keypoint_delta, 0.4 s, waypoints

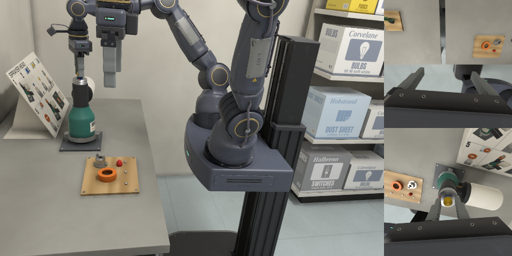R -387 309 1164, 0 100 0, -51 0 86, 32. L -141 160 622, 0 100 0, -12 0 99, 110. Base. Camera 595, 4 39 92, 100 -10 0

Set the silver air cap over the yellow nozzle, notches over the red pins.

R514464479496500493503500507 L500500500500500500500500500 B500500500
